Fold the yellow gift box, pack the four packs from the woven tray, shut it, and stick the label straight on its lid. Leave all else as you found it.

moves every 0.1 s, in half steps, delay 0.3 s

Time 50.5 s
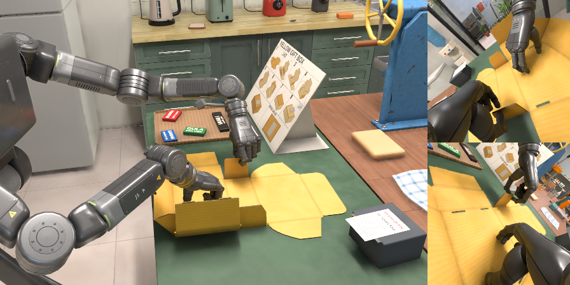C529 R487667465501600501575499566069t514503624i523588625m506585625r490541564l479539558e421624387 L514657501502600497469503595002t518468607i519445608m506457574r490460566l479461559e434612542

L499502498t500499499i500502499
L499502498t502490494i502511493m500500498r500500498l500500498
Lt503482487i504518486m500500497r500500497
Lt504478484i505521482m500500497l501500497
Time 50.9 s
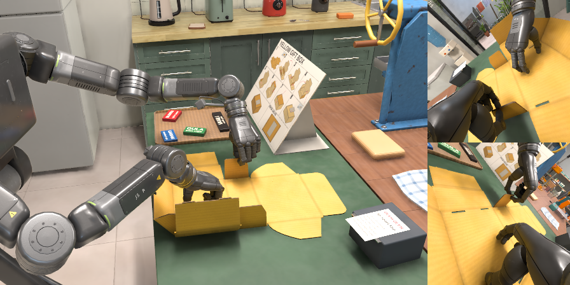C529 R487667465501600501575499566069t514503624i523588625m506585625r490541564l479539558e421624387 L514657501502600497469503595000t517464607i520448608m506457574r490460566l479461559e434612543

Lm500500497r500500497
L495496499502500499500t504477484i505522482m500500497r500500497l501499498
L478488499508500493500m500500497r500500497l500500498e480512537
L464484498512500488500t504477483i505522481m500500497r500500497l500500498
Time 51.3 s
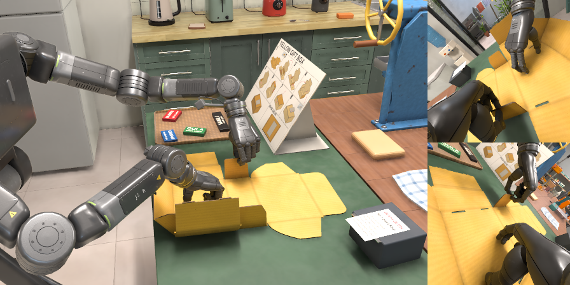C529 R487667465501600501575499566069t514502624i523588625m506585625r490541564l479539558e421624387 L514657501502600497469504595000t517463606i519449607m506456571r490460563l479460557e434612543

R495536491 L453486495514500485500
L451490492514500485500m500500497r500499497l500499498
L450494490512500486500
L449500488513500487500m500500497l500499498
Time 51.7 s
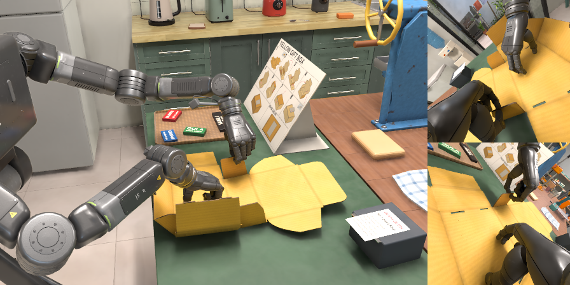C529 R487667466501600501575499567069t514502624i524588625m506584624r490541564l479539558e421624387 L510655501507600501469501595000t517463607i519449608m506456568r490460560l479460555e430614549

L449508488513502487500
L451516487512500488500m500499498r499499499
L456526484507492491500
Rt503508501 L464532482501482495500
